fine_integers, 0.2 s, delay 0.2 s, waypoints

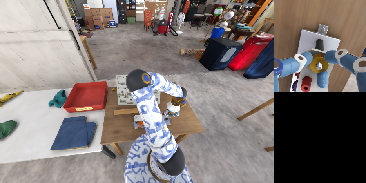R 357 -161 116, 0 -1 -100, -97 25 0, 24, tips 0 -21 147, 18 6 146, -15 13 146. Base. Camera 20 141 779, 67 -8 -73, -11 -99 0
35723,-16089,11623,19195,-24822,141,2410,0,-2128,14684,1794,564,14617,-1494,1338,14581,0,0,0

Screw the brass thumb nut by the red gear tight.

35590,-16011,11636,14302,-27891,13,958,0,-700,14084,-264,599,13767,-633,-670,13787,59,37,0
